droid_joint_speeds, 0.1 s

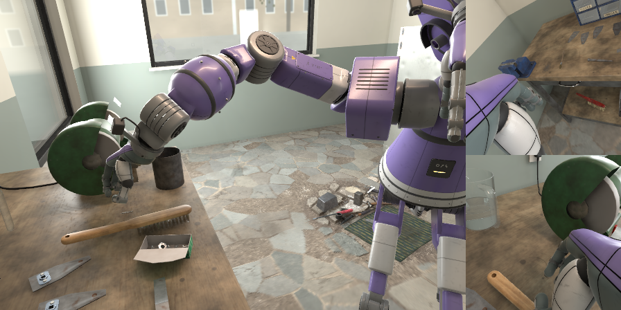R joints -10 129 8 67 -91 58 -52, 558 -643 988, 44 -11 -89, -35 -93 -6, 14, tips 17 26 107, 17 67 108, 6 44 74, -10 41 66. L joints 145 8 -65 104 81 -115 91, 414 -70 1165, 0 0 -100, -100 0 0, 96, tips 15 12 123, 21 -106 124, 4 -106 125, -13 -107 122. Torso joints 353. Camera 907 -164 1291, -82 -43 -37, -45 89 -6

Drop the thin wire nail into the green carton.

[-0.36, -0.10, 0.51, -0.20, -0.14, 0.92, 0.55, 0.85, 0.000, 0.000, 0.000, 0.000, 0.000, 0.000, 0.000, 0.000, 0.000, 0.000, 0.000, 0.000, 0.00, 0.00, 0.00, 0.00, 0.00, 0.00, 0.01, 0.00, 0.000, 0.000, 0.000, 0.000, 0.000, 0.000, 0.000, 0.000, 0.000, 0.000, 0.000, 0.000, 0.000]
